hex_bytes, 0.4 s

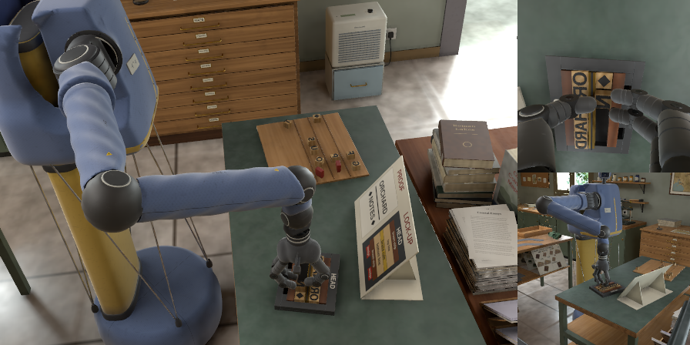R 22 1244 1009, 0 100 0, -98 0 18, 18, tips 0 -22 159, 15 19 160, -15 19 160. Camera 1289, -5 64 77, 100 7 0

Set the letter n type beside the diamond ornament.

822806859800800800F9B800800800800800800800800800
